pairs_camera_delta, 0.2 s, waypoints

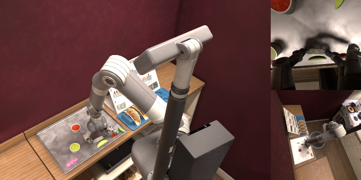R -223 284 1431, -5 74 67, 83 -34 45, 64, tips 0 -45 176, 30 111 168, 0 42 178, -30 116 164. Base. Camera 2083, 5 -74 -67

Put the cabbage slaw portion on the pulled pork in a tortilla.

position x=+1 y=-14 z=-12 rotation rx=+0.1 ry=+0.1 rz=-0.1 grip=-15 thumb thumb_x=+0 thumb_y=+5 thumb_z=-1 index index_x=+0 index_y=+4 index_z=-2 middle middle_x=+0 middle_y=-7 middle_z=-1 ring ring_x=+0 ring_y=-2 ring_z=+1 | base forward=+0 left=+0 turn_left=+0.0
